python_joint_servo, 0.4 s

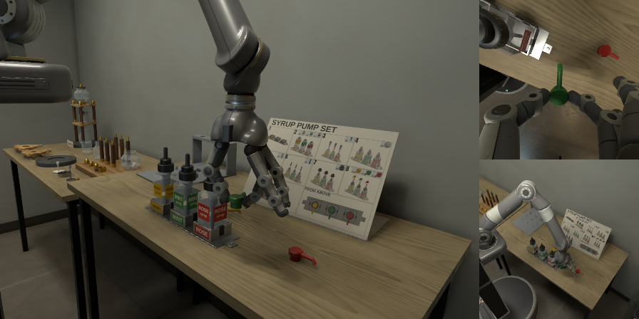R joints 15 50 -34 110 35 40 -35, 424 -350 154, -2 -1 -100, 58 -81 0, 26, tips 0 -27 176, 30 95 176, 0 23 178, -30 104 173. Torso joints 925. Base. Camera 88 -882 381, 52 82 -23, 85 -53 3
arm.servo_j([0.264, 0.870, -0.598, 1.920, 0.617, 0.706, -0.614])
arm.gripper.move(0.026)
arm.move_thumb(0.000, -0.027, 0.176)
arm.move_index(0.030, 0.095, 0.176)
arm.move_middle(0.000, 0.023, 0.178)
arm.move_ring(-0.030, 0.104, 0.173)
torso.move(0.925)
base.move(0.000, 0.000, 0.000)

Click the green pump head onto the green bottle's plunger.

arm.servo_j([0.260, 0.714, -0.530, 2.005, 0.421, 0.691, -0.943])
arm.gripper.move(0.011)
arm.move_thumb(0.000, -0.015, 0.172)
arm.move_middle(0.000, 0.007, 0.173)
arm.move_ring(-0.030, 0.108, 0.169)
torso.move(0.923)
